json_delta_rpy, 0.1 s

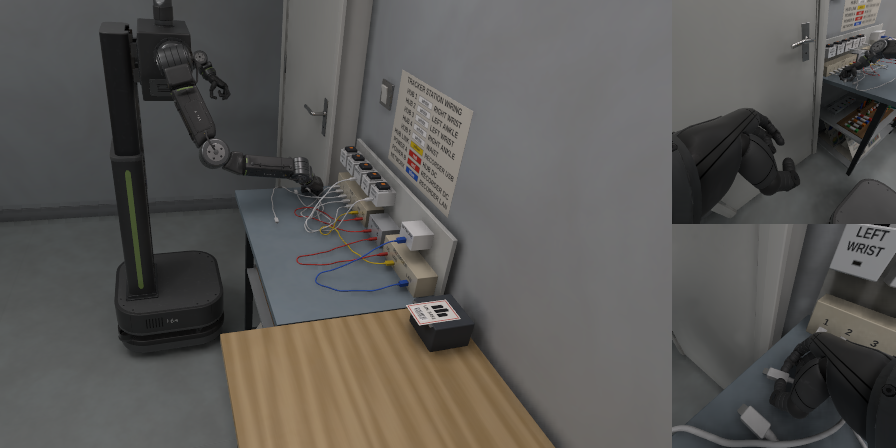R 533 -260 -2, -9 46 -88, 98 21 1, 3, tips 15 27 90, 16 48 92, 6 38 53, -8 35 47, -18 35 43. L 271 317 181, -14 -51 -85, -96 26 0, 11, tips 14 -23 90, 14 -56 91, 5 -36 62, -9 -34 56, -18 -33 50. Base. Camera 4 -1889 843, 32 81 -49, 94 -32 10

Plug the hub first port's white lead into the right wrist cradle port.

{"right": {"grip": 0.00}}
